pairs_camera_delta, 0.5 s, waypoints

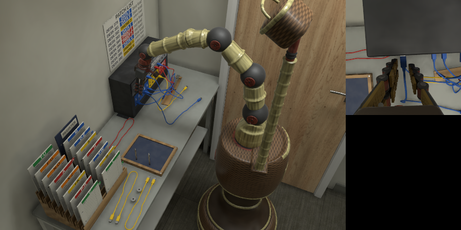R -186 -147 1983, -18 63 75, 43 -64 64, 24. Camera 2308, 0 -71 -71

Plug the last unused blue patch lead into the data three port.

position x=+0 y=+1 z=+1 rotation rx=+0.0 ry=-0.1 rz=+0.1
